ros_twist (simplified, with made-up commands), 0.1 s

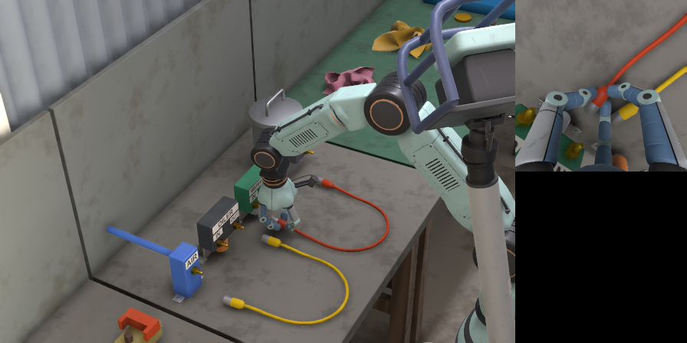R 520 -19 29, 0 -16 -99, -23 96 -16, 17, tips 0 -15 145, 18 8 143, -8 13 144. Base. Camera -289 1318 1347, 44 -67 -60, -86 -52 -5

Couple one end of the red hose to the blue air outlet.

twist: {linear: {x: -0.054, y: 0.147, z: 0.096}, angular: {x: 0.01, y: 0.12, z: -0.04}}
gripper: {position: 0.002}
thumb: {thumb_x: 0.000, thumb_y: -0.030, thumb_z: 0.025}
index: {index_x: 0.031, index_y: 0.019, index_z: 0.031}
middle: {middle_x: -0.036, middle_y: 0.022, middle_z: 0.039}
cmd_vel: {linear: {x: 0.000, y: 0.000}, angular: {z: 0.00}}
